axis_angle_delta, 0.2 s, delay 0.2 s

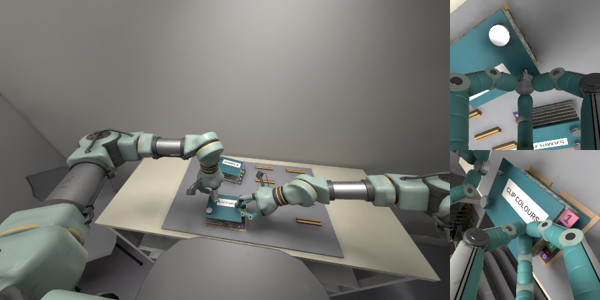R 397 -3 88, 0 77 -64, 0 -64 -77, 5, tips 0 -11 147, 9 5 146, -9 5 146. L 426 110 109, -1 0 -100, 0 100 0, 18, tips 0 17 132, 15 -8 132, -14 -8 132. Base. Camera 109 12 630, 74 11 -67, 15 -99 0

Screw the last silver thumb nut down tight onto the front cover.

right position: 0.0 0.0 -0.2; rotation: -0.75 0.61 -0.24 0.2; gripper: 1.0; thumb: 0.0 0.0 0.0; index: 0.1 0.3 0.1; middle: -0.3 0.4 0.3
left position: 0.1 -0.1 -1.3; gripper: 0.3; thumb: 0.0 -0.7 -0.4; index: -0.9 0.6 -0.6; middle: 0.7 0.3 -0.4
base: 0.0 0.0 0.0
